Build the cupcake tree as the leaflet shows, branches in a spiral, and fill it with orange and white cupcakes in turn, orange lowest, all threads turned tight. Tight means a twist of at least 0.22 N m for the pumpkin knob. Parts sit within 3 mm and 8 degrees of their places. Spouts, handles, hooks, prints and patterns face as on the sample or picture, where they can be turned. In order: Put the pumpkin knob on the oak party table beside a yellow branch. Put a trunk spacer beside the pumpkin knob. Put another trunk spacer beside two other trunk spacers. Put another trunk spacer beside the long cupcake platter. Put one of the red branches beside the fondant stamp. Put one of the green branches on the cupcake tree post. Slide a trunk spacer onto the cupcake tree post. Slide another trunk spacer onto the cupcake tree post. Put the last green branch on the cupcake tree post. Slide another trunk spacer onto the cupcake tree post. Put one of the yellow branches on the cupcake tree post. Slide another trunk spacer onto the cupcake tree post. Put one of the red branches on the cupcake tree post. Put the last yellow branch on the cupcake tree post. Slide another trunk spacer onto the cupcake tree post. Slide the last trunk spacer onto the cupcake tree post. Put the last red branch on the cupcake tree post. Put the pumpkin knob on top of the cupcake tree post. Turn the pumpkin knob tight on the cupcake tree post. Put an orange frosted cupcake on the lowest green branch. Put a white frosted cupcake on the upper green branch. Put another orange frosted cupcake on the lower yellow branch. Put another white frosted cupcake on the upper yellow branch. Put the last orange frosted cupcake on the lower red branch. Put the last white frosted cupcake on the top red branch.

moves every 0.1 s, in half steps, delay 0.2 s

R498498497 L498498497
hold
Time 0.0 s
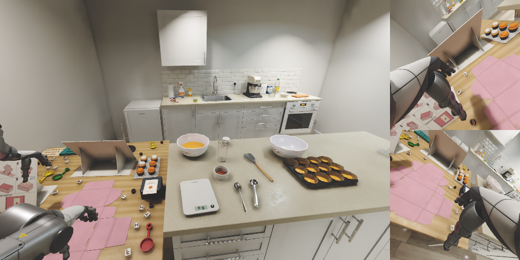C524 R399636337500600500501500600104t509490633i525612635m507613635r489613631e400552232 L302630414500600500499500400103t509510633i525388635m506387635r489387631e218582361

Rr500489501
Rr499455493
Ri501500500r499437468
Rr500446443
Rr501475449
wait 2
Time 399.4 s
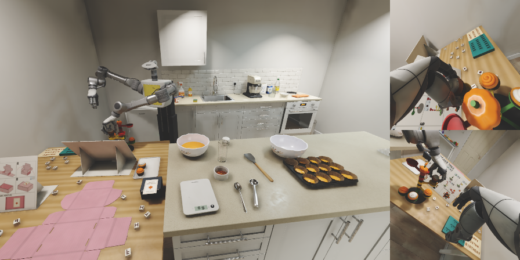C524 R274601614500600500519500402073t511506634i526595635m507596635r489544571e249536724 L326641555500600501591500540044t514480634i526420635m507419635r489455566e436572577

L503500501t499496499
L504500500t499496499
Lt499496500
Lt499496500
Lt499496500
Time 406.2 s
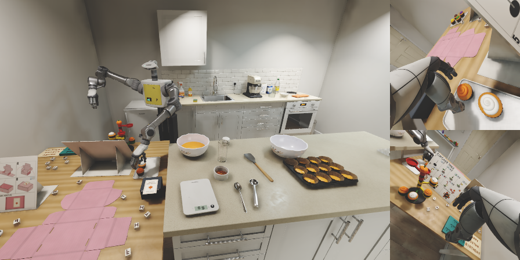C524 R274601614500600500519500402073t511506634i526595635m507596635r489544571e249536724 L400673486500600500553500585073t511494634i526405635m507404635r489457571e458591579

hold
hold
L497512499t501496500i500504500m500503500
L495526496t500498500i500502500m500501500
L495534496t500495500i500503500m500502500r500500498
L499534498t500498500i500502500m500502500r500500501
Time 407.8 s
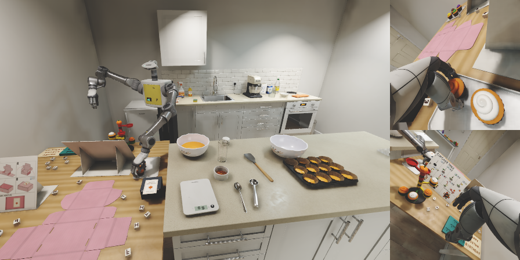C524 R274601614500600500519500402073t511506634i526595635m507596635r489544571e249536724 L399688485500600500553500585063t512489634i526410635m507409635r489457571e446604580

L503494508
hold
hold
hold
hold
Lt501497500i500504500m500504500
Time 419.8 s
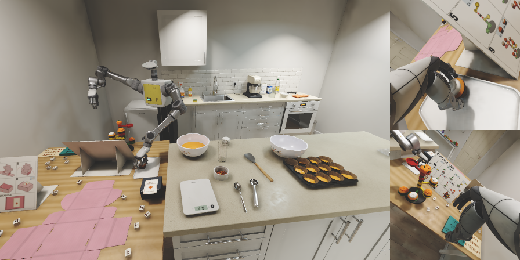C524 R274601614500600500519500402073t511506634i526595635m507596635r489544571e249536724 L397688504500600500556500583058t512487634i526413635m507412635r489457572e468598582

Lt500499500i500499500m500505500
Lt500498500i499500500m500500499r500500499
L500498504t500497499r500500497
Lt501494499i500503500m500502499
Lr500500497
Lt500496500r500500497
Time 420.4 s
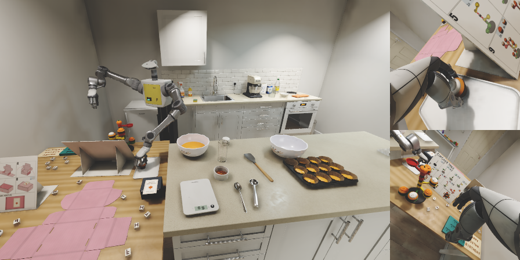C524 R274601614500600500519500402073t511506634i526595635m507596635r489544571e249536724 L397688504500600500556500583048t513483634i525418635m507418635r489457571e468598582

Lt500496500
Lt500496500r500499498
L501494502
L502466506e503472493
L501430513
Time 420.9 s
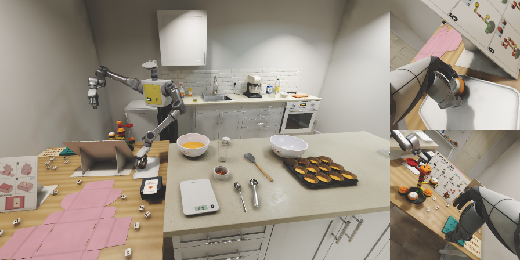C524 R274601614500600500519500402073t511506634i526595635m507596635r489544571e249536724 L397688504500600500556500583046t513482634i526419636m507419635r489456566e468598582

L503404534
L505396556
L504410581
L500426600e553452520
L481434600
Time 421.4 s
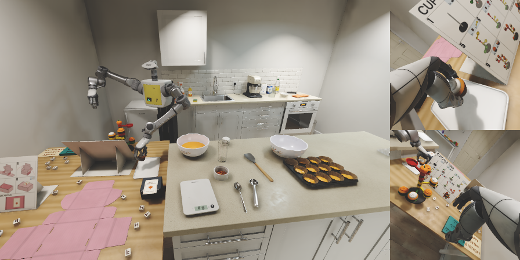C524 R274601614500600500519500402073t511506634i526595635m507596635r489544571e249536724 L398673509500600499556501583046t513481634i526419636m507419635r489456566e478586584

L456434590t500495500i499503500m500503500
L436428579
L430420569
L429416567e466458484
L433418569e456456483
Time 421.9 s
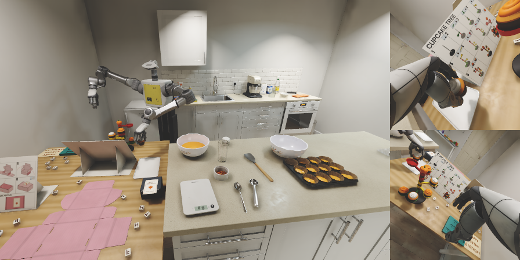C524 R274601614500600500519500402073t511506634i526595635m507596635r489544571e249536724 L390651535500600499556501583045t513481634i525420636m507419636r489456566e486576587

L435418573
L436420574
L434422578
L435432580
L443460570e443478485
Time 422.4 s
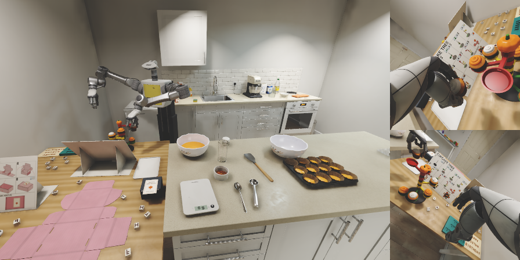C524 R274601614500600500519500402073t511506634i526595635m507596635r489544571e249536724 L372628554500600499556501583044t513481635i525420636m507420636r489456566e476565583

L457496556e451496486
L477508534e470504491
Lt500496499i500502499
hold
Lt499496499
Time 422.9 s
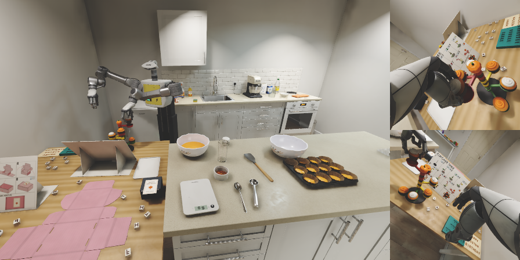C524 R273602614500600500519500402073t511506634i526595635m507596635r489544571e249536724 L359621570500600500556500583044t513481635i525420636m507420636r489456566e463561580

Lt499496499
Lt499496499
L501504502t499496499
L501512502t499496500
L502520503t499496500
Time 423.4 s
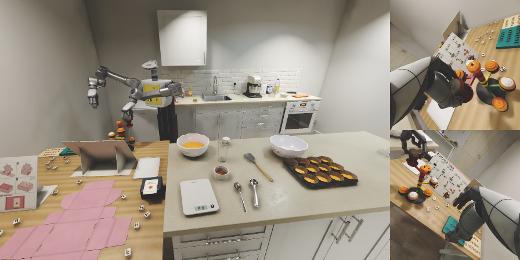C524 R273601614500600500519500402073t511506634i526595635m507596635r489544571e249536724 L359621571500600500556500583044t513481634i525420635m507420636r489456566e462561580

L502522503t499496500
L504524502t499496499
L503522501t499496499
L501518502t499496499
Lt499496500
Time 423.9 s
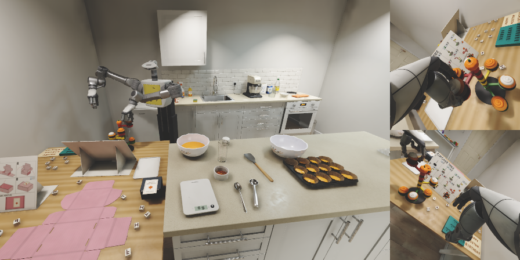C524 R273601614500600500519500402073t511506634i526595635m507596635r489544571e249536724 L359626571500600500556500583044t513481634i525420635m507420636r489456566e462565579

Lt499496500
Lt499496500
Lt499496499
Lt499496499
Lt499496499i501502500
L503500501t498496500m500502499
Lt498496500
Lt498496500
Lt498496499
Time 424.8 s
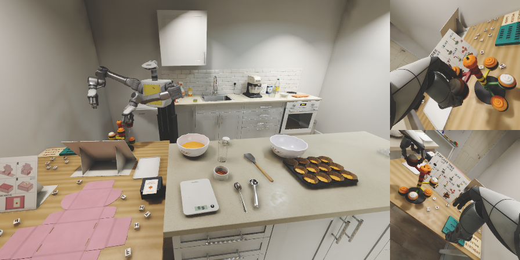C524 R273601614500600500519500402073t511506634i526595635m507596635r489544571e249536724 L359629571500600500556500583044t513481634i526421635m507420635r489456566e462566579

Lt498496499i499501500
Lt499497500
Lt499499500i500501500m500501500
Lt500500501i501500500m500499500
Lt500501500i501499500
Lm500499500
L504498502t500501500i500498500m500499500
Lt500502500i500497500m500497500
Lt499505500i500493500m500494500r500500501
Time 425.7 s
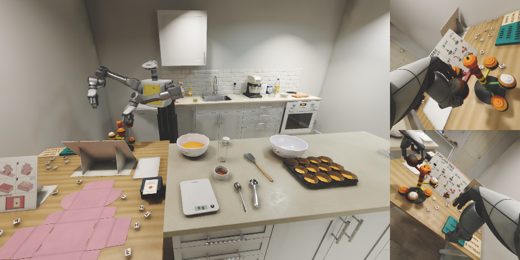C524 R273602614500600500519500402073t511506634i526595635m507596635r489544571e249536724 L359629571500600500556500583047t513482634i527419635m507419635r489456566e462567579

Lt499508499i499491500m500491500r500501503
Lt498510499i499489500m500489500r500501504
Lt498511500i499489500m500489500r500501504
Lt499507500i500492500m500492500
hold
hold
